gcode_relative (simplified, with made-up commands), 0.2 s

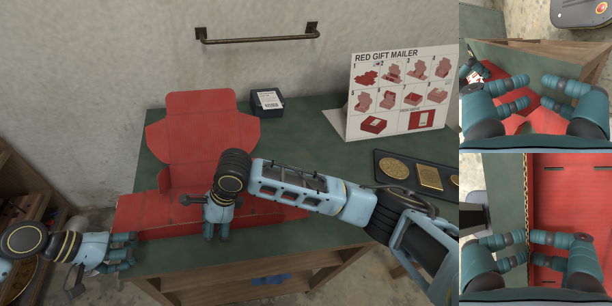R 384 4 36, -1 26 -97, 100 0 -1, 0, tips 19 -14 106, 19 -1 102, -19 -1 102, -19 -14 106. L 333 183 28, 0 -71 -70, 0 70 -71, 14, tips 19 15 109, 19 -15 109, -19 -15 109, -19 15 109. Base. Camera 127 -9 593, 66 -9 -74, -14 -99 0

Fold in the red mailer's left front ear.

T2 G91 G1 X34.4 Y-9.9 Z-2.9 A0.0 B0.0 C0.0 S14.0
